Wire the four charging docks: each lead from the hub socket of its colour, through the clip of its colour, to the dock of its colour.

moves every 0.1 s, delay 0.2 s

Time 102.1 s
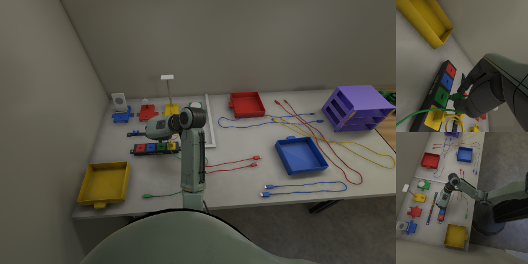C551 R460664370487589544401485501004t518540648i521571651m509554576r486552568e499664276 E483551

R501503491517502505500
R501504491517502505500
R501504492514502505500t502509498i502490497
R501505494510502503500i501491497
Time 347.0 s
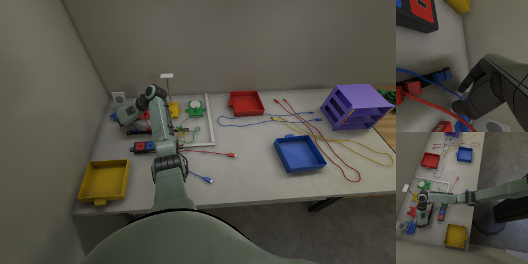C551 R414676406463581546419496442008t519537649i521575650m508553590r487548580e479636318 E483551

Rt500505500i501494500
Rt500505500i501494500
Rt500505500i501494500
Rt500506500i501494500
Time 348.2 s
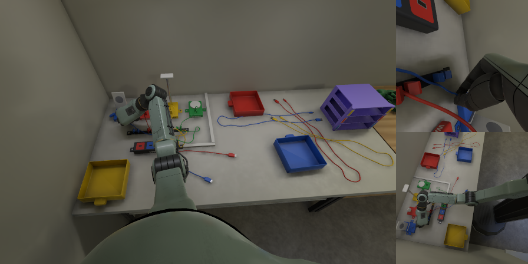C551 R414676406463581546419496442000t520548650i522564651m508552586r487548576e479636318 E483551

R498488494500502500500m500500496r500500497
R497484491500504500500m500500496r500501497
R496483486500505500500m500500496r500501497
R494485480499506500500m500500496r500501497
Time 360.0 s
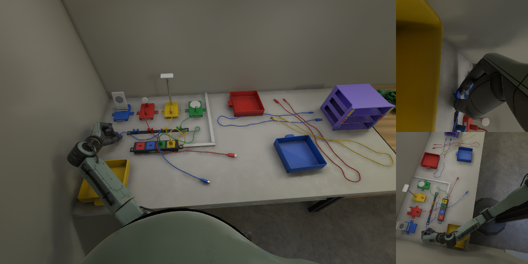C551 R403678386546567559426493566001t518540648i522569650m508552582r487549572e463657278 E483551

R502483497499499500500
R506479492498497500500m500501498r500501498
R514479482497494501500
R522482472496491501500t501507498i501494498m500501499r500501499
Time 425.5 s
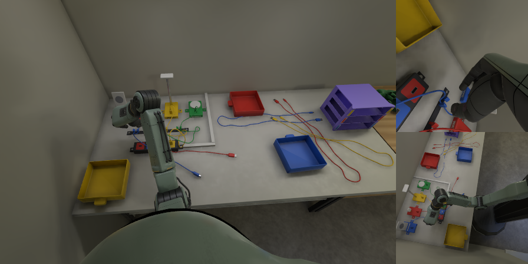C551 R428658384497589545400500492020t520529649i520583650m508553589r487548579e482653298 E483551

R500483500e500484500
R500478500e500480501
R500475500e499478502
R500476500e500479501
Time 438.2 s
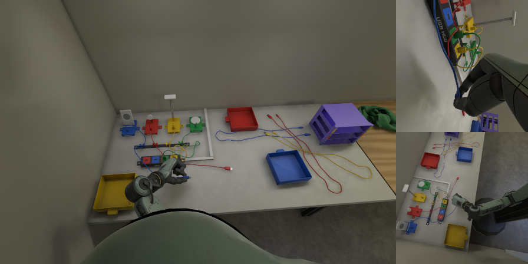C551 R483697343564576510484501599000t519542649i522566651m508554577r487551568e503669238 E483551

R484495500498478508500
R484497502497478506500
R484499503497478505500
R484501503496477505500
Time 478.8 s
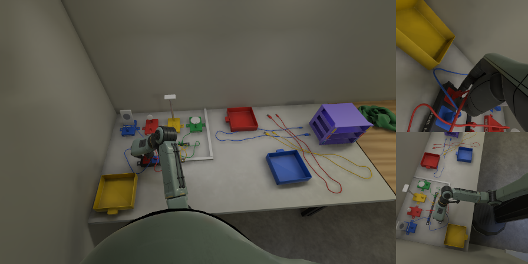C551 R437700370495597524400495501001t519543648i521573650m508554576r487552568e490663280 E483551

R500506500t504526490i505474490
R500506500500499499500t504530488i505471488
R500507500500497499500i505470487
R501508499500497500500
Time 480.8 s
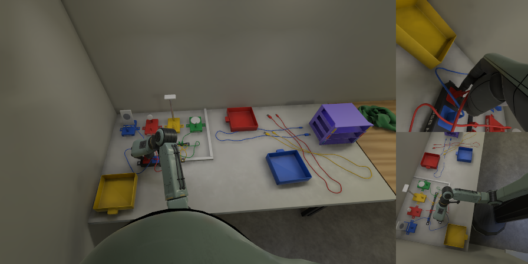C551 R437701370494597525400494499000t517544648i521573650m508554575r487552568e490663279 E483551

R501509499499502499500
hold
hold
R500506499t506526490i505473489m500500501r500500501
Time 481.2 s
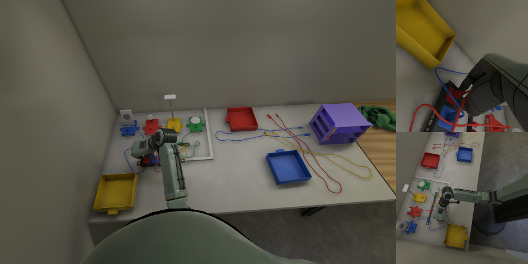C551 R437701370495597525400494502000t517544648i521573650m508554575r487552568e490663278 E483551

R500503500t504512496i502485495m500501504r500498505
R499501499t503496500i499499499m500499512r500497509
R499500498t501491501i496505500m500499510r500500508
Rt502491500i498506500m500499505r500499507
R500499500t501492500i497505500m500500503
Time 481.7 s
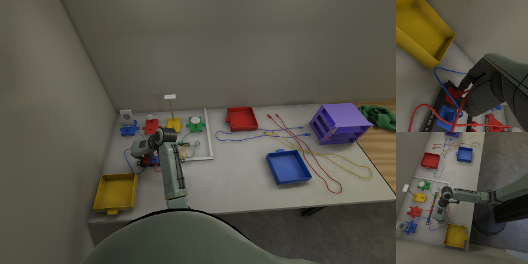C551 R436701369496597524400495502003t518541648i522573650m508553583r487549574e490663278 E483551

R500496503i499502500
R500491506m500500503
R500483510501499499500i500499500
R501476515502498498500
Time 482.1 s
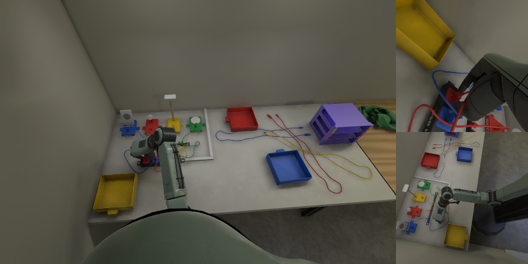C551 R436700370496597524400495502013t520533648i520579650m508553588r487548579e490663280 E483551

R506470521505497497500t500501501
R510466525508495497500t500502500
R512471522508495498500t500503500
R511480516506496499500
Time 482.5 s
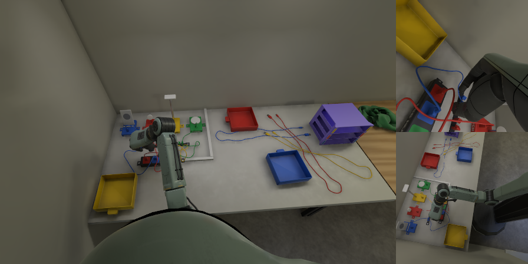C551 R438688378498595530400499497014t520532649i521578650m508553589r487548579e489659289 E483551

R507490508504498500500
hold
R500500500
hold
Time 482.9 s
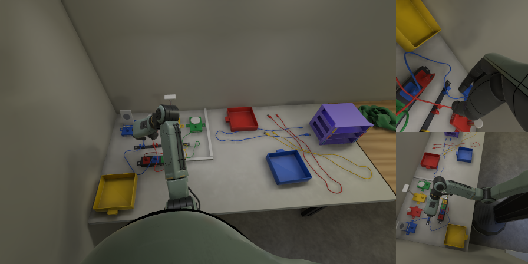C551 R442681384497593537400500492012t520535649i521578650m508553589r487548579e489657292 E483551

R500501500500499500500
R502507499499497500500
R505514498499495501500
R508523496499491502500
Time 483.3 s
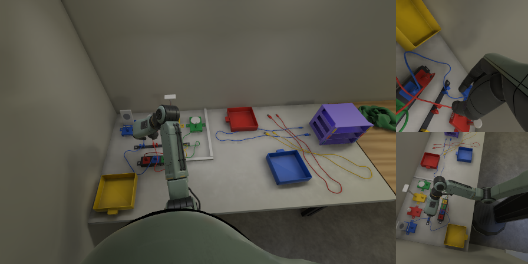C551 R442681384497593537400500491012t520535649i520578650m508553589r487548579e490657292 E483551

R510529495499489502500
R509525496499491501500
R506517498499493501500
R503509499
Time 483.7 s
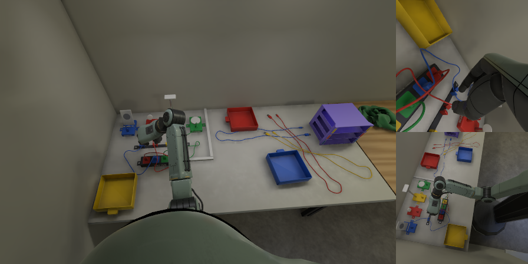C551 R445692382490593535402497478012t520535649i521578650m508553589r487548579e492658292 E483551

hold
hold
hold
R500504499
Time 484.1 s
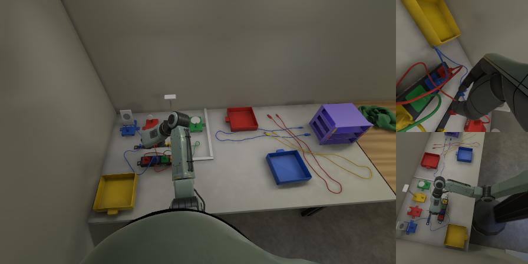C551 R446695382487593534404496473012t520535649i521578650m508553589r487548579e493657292 E483551

R500508499
R499511499
R499512499
R500511499
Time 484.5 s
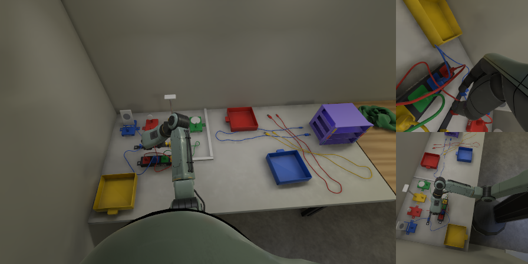C551 R446698382487593534404497474012t520535649i521578650m508553589r487548579e493658291 E483551

R500507500
R500503500
hold
hold
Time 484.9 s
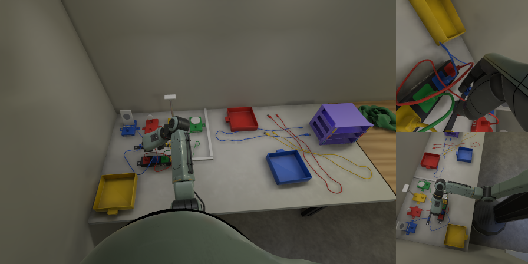C551 R446701382487593534404497474012t520535649i521578650m508553589r487548579e493658291 E483551

hold
Rt499501500i500498500
Rt500504500i501495500
Rt500504500i501495500
Rt500504500i501495500
Rt499504500i500495500
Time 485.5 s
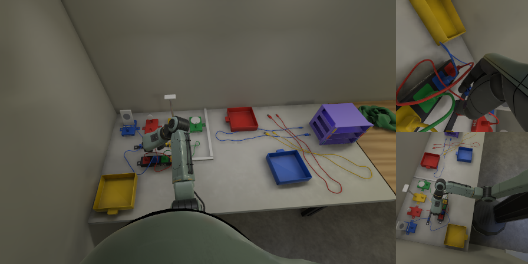C551 R446701382487593534404497474007t520538649i521574650m508553589r487548579e493658291 E483551

Rt499504500i500495500
Rt500504500i500495500
Rt501504500i501494500
Rt501504500i501494500
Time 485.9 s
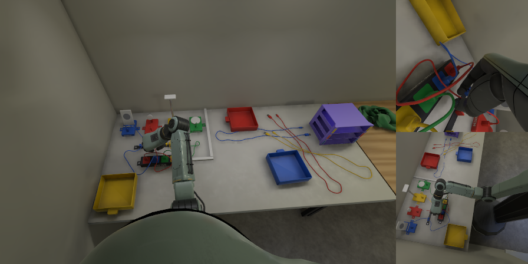C551 R446701382487593534404497474000t519542649i522568650m508553589r487548579e493658291 E483551

Rt500504500
Rt500505500i501494499
Rt500506499i501494498
Rt500507499
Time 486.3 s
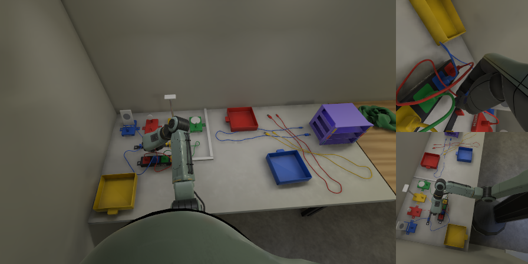C551 R446701382487593534404497474000t520545649i522564651m508553589r487548579e493658291 E483551

Rt500504499i501495499
Rt500508497i501491497m500500498r500500498
R500500501t501512496i502485495m500500496r500500496
R499500505i502485495
R498499510501501500500m500500496r500500496
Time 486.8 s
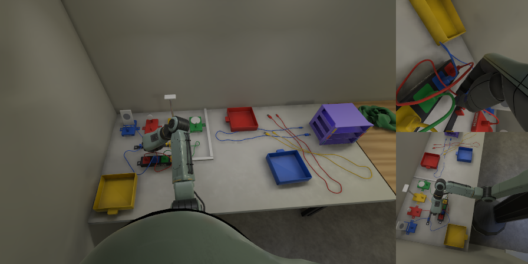C551 R446701382487593534404497474000t520547649i522564651m508553588r487548578e493658291 E483551

R496498517502502500500t500512496m500500496r500500497
R495498521503503500500t500513495m500500496r500500497
R495499521503503500500i502487495m500500496r500501497
R495499520504503500500t500513496m500500496r500501497
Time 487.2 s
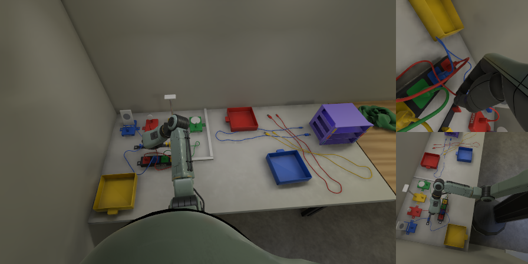C551 R445701387488593536403497476000t520547649i522562650m508553583r487548573e492656295 E483551

R496500518504503500500r500501497
R496501517504503500500m500500497r500501497
R496504514m500501497
R498506510501501500500r500501498
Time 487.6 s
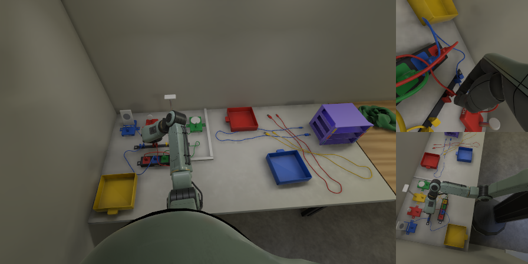C551 R443701396490591541402498480000t520548649i522562650m508553578r487550570e490653300 E483551

R499505507501501500500r500502499
R499504504
hold
R500500500
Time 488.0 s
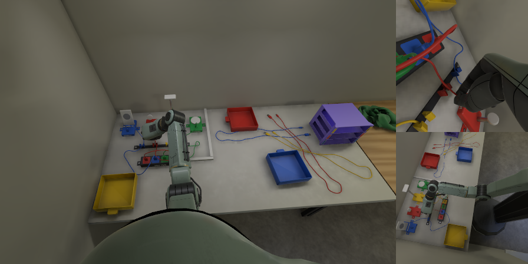C551 R442703401491590542402499482000t520548649i522563650m508554576r487552567e490651302 E483551

hold
hold
R499502500501503501500
R498504499502505501500
R497505497503505500500
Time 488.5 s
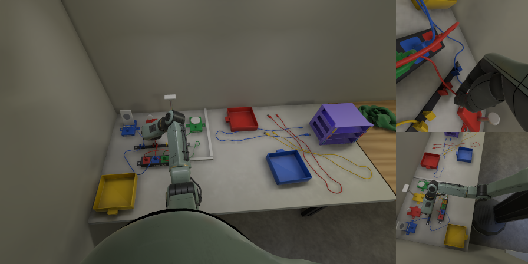C551 R442703401491590543402498482000t520548649i522563650m508554576r487552567e490652301 E483551

R497506497503506500500
R498507497503505500500
R499505497503502500500
R501505497503501500500
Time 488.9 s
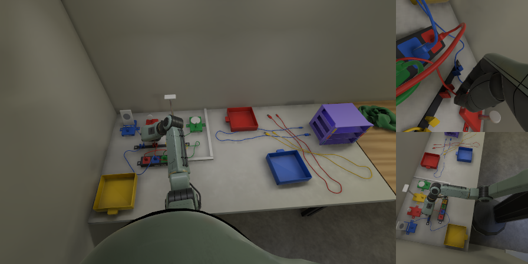C551 R441706400494588547400498491000t520548649i522563650m508554576r487552567e489655295 E483551

R502505498504501501500
R502504497504500501500
R501504497503500500500t500511497i502488496
R501505498t500512496i502487495
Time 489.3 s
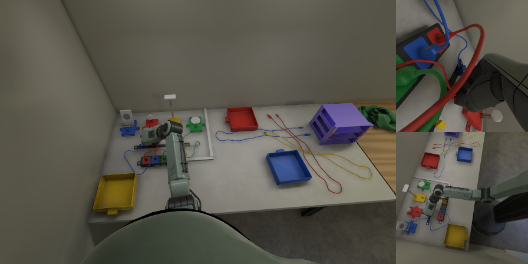C551 R441708399494585552400498493000t520548649i522563650m508554576r487552567e490658291 E483551

R500505498501500500500i503486495
hold
hold
Rt500512496
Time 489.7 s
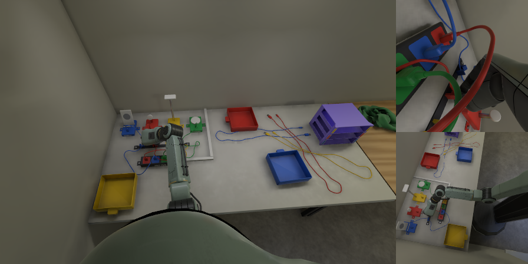C551 R441708399494584555400498493000t520549649i523563651m508554576r487552567e490658290 E483551

hold
Ri501486495
R501504499498499499500
R501504501495499499500
R500503503493500499500
R500502505491500499500
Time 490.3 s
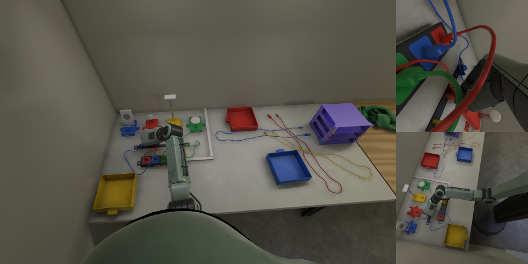C551 R441708400494585553400498492000t520549649i522563651m508554576r487552567e490657293 E483551

R501501505491500499500
R502500504492500500500
R502500502494500500500t500509497i502490497
R502499501497500500500t500506498i501493498m500500501r500499501
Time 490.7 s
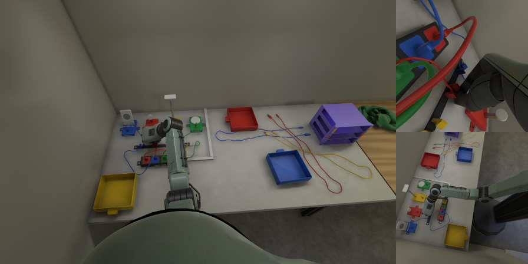C551 R441709401496591542400499493000t520548649i522563651m508554576r487552567e489652300 E483551

Rm500500502r500499502
R500500501499500500500i501493498m500499503
Rr500499502
hold
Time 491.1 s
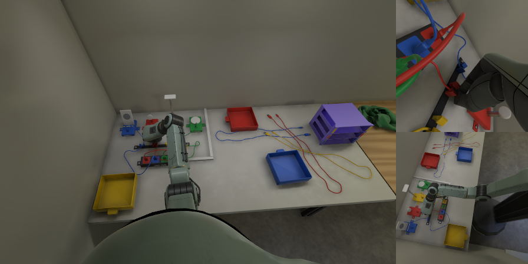C551 R442709401495593537400498493000t520548649i522563650m508554577r487551569e489651302 E483551

Rm500500501
R502500500500502500500r500500501
R504500500500504500500
R506500500500506500500
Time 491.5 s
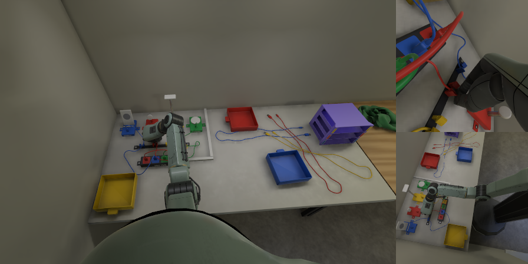C551 R442709401496593537400498493000t520547649i522563650m508553579r487550570e489651302 E483551

R507500500501507500500
R506500499501507500500
R504500500500506500500
R502500500
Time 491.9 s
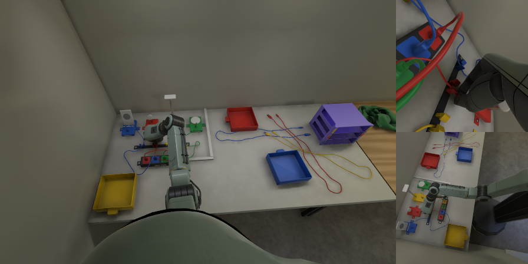C551 R445709401499593538400498502000t520547649i522563650m508553579r487550571e490654298 E483551

hold
hold
hold
hold
R501500499
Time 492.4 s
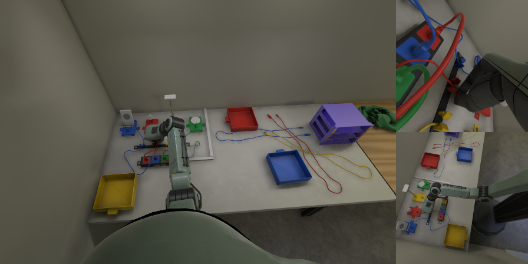C551 R445709401501593537400498506000t520547649i522563650m508553579r487550571e490654298 E483551

hold
hold
R500500500
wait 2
Rt500502499i500498499m500500503r500499502
Rt500494499i499508500m500500507r500498506
Rt499488499i498515500m500500507r500499507
Rt500489499i498518500m500500507r500499506
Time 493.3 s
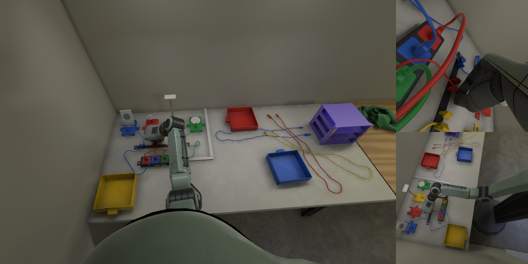C551 R446709401501593537400498506000t520546649i522562650m508553581r487550572e490654298 E483551

Ri499512499r500500504
Ri500503499
Ri500499500
hold
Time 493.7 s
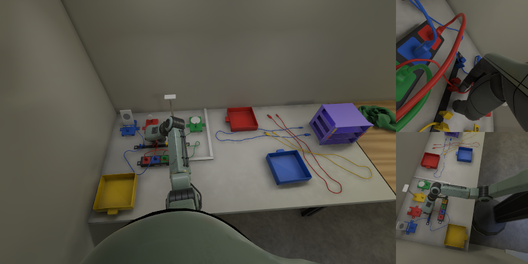C551 R446709401501593537400498506012t520535648i521579650m508553589r487548580e490654298 E483551

hold
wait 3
R500497500
R500494499
R501491498
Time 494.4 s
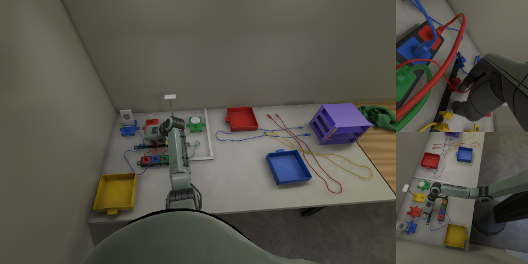C551 R446709401500593537400498506013t520534648i521578650m508553589r487549580e490654298 E483551

R501488498
R501485497500499499500
R501482496500498499500t500501501
R500479494501497499500
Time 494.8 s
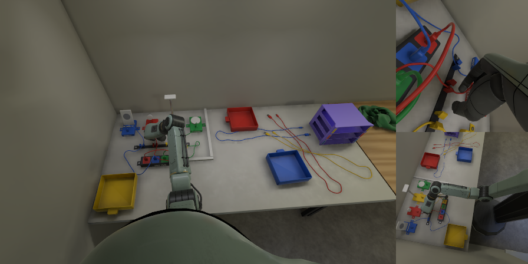C551 R446704400501593538400499506013t520534648i521578650m508553589r487549580e490655297 E483551

R501477492501496499500
R501470489501495499500
R501464486501494500500
R500468487501494500500
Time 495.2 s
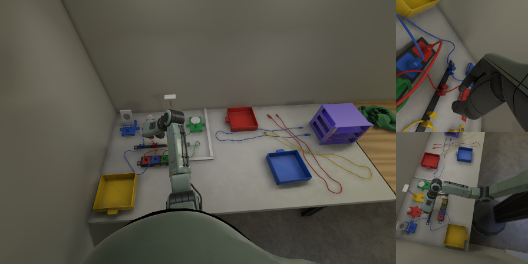C551 R446692396500592540400500500012t520535649i521578650m508553589r487549580e491655295 E483551

R500476490500495500500
R500486495500497500500
hold
hold
